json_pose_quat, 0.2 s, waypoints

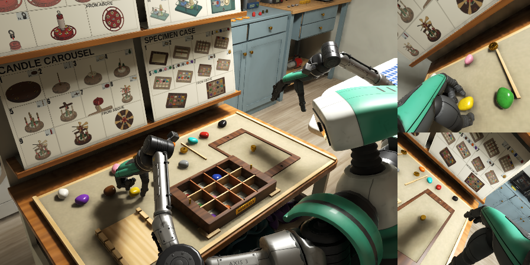R 497 -255 185, 2 1 -100, 100 1 2, 96, tips 15 -12 123, 21 106 124, 4 106 125, -13 107 122, -28 104 102. L 662 296 26, 2 0 -100, -96 -26 -2, 25, tips 15 -19 124, 15 -75 126, 7 -43 74, -10 -41 66, -21 -39 59. Base. Camera -51 763 709, 60 -62 -50, -72 -70 1
{"right": {"position": [0.497, -0.255, 0.185], "rotation": [0.003, 0.704, 0.710, 0.008], "gripper": 0.096, "thumb": [0.015, -0.012, 0.123], "index": [0.021, 0.106, 0.124], "middle": [0.004, 0.106, 0.125], "ring": [-0.013, 0.107, 0.122], "little": [-0.028, 0.104, 0.102]}, "left": {"position": [0.662, 0.296, 0.026], "rotation": [0.006, -0.795, 0.606, -0.007], "gripper": 0.025, "thumb": [0.015, -0.019, 0.124], "index": [0.015, -0.075, 0.126], "middle": [0.007, -0.043, 0.074], "ring": [-0.010, -0.041, 0.066], "little": [-0.021, -0.039, 0.059]}, "base": [0.000, 0.000, 0.000]}

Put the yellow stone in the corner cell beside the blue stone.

{"right": {"rotation": [0.009, 0.703, 0.711, 0.011]}, "left": {"position": [0.662, 0.295, 0.026], "gripper": 0.011, "thumb": [0.015, -0.027, 0.124], "index": [0.015, -0.063, 0.126], "middle": [0.006, -0.043, 0.075], "ring": [-0.010, -0.040, 0.066]}, "base": [0.000, 0.000, -0.001]}
